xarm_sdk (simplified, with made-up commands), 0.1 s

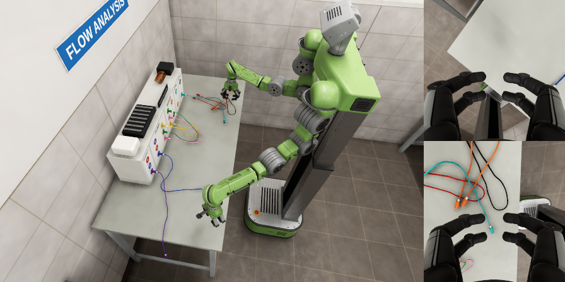R 469 -364 138, 0 0 -100, -100 6 0, 27, tips 18 -22 130, 18 22 130, -18 21 130, -18 -21 130. L 439 495 99, 0 -1 -100, 69 -72 0, 26, tips 18 21 130, 18 -21 131, -18 -22 130, -18 21 131. Base. Camera 366 956 1284, 11 -62 -78, -98 -18 0
right.set_servo_cartesian([468.6, -364.0, 138.2, 179.9, -0.1, -93.6])
right.set_gripper_position(182)
right.move_thumb(18.1, -21.5, 130.4)
right.move_index(18.4, 21.5, 130.0)
right.move_middle(-18.4, 21.3, 130.1)
right.move_ring(-18.4, -20.9, 130.5)
left.set_servo_cartesian([438.9, 494.9, 99.3, 179.9, 0.3, 43.5])
left.set_gripper_position(177)
left.move_thumb(18.2, 21.1, 130.2)
left.move_index(18.4, -21.2, 130.8)
left.move_middle(-18.4, -21.5, 130.4)
left.move_ring(-18.4, 21.3, 130.5)
base.move(0.0, 0.0, 0.0)

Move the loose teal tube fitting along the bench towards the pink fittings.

right.set_servo_cartesian([475.4, -333.4, 120.6, 179.8, -0.1, -88.6])
right.move_index(18.4, 21.4, 130.1)
right.move_middle(-18.4, 21.6, 130.0)
right.move_ring(-18.4, -20.7, 130.5)
left.set_servo_cartesian([438.4, 495.1, 99.5, 179.8, 0.3, 43.5])
left.set_gripper_position(178)
left.move_index(18.4, -21.1, 130.9)
left.move_middle(-18.4, -21.3, 130.3)
left.move_ring(-18.4, 21.4, 130.9)
base.move(0.0, -0.1, 0.0)
